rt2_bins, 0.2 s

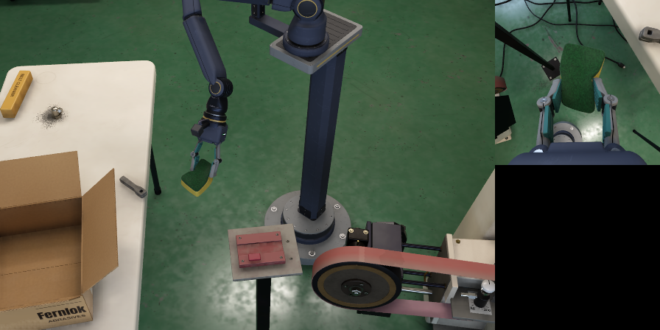R 535 -11 801, 54 17 -82, 30 -95 0, 45. Camera 1256 800 1960, -51 -46 -73, -66 75 -1

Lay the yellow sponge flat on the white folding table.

0 139 91 129 128 127 100 139
